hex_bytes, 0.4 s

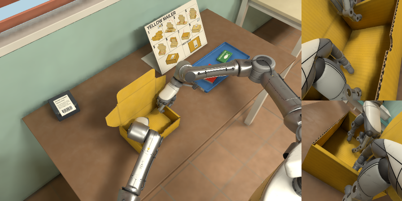R 74 1070 766, -8 100 -5, -74 -9 -67, 14, tips 16 28 122, 18 70 123, 7 45 71, -11 44 70. L -33 1103 642, 0 100 1, -5 1 -100, 19, tips 15 -26 133, 17 -76 135, 7 -47 78, -11 -44 69. Base. Camera 1901, 0 79 61, 100 0 0

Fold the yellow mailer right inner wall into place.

800800800800800800E1C80B81B7F680080080080780A8338017FC80F800800800800800800BF3800800800800800800800800800800800800800800800
